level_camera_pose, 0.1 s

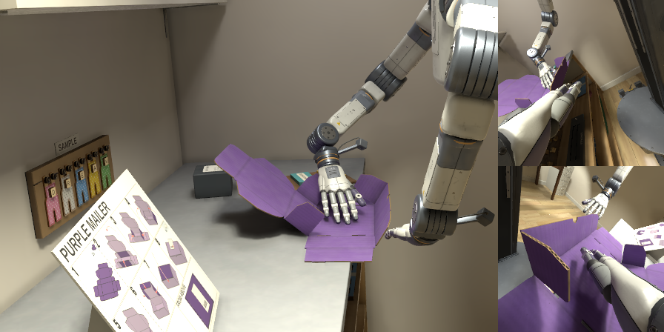R 207 549 1625, 6 100 -4, 6 -4 -100, 30, tips 55 104 74, 26 143 97, 4 154 101, -18 145 98, -40 123 85. L 317 549 1261, 0 97 23, 2 23 -97, 30, tips 55 -104 75, 27 -143 97, 4 -153 102, -18 -145 98, -40 -122 85. Base. Camera 1335, -2 23 97, 100 8 0
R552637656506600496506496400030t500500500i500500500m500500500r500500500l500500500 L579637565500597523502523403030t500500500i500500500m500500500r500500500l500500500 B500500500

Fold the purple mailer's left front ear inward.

R552638657507600500506499400015m499488513l500499501 L570637567501597523498523403030
